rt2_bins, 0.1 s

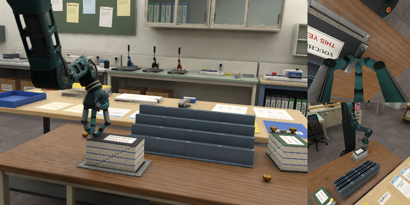R 401 263 120, -5 10 -99, -59 80 11, 10, tips 0 -23 153, 7 4 152, -7 4 152. Base. Camera -132 -764 461, 61 77 -19, 79 -61 4

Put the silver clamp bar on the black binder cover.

0 128 128 128 128 128 128 255 128 123 130 130 130 129 126 131 130 128 128 128
